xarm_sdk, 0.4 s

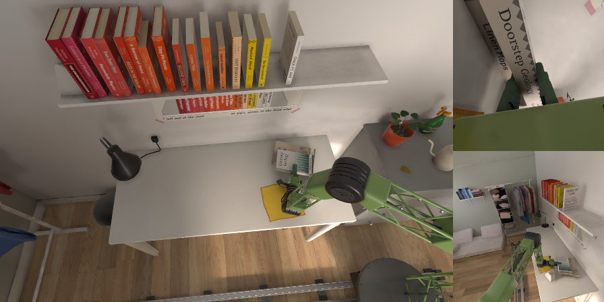R 887 -352 823, 18 -98 -8, 1 -7 100, 27. Base. Camera 989 369 2093, 20 -46 -87, -93 -37 -2
arm.set_servo_cartesian([887.2, -352.1, 823.4, 94.3, -0.1, 10.5])
arm.set_gripper_position(223)
base.move(0.0, 0.0, 0.0)

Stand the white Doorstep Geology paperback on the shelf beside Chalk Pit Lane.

arm.set_servo_cartesian([886.7, -347.3, 841.3, 94.0, -0.4, 10.5])
arm.set_gripper_position(140)
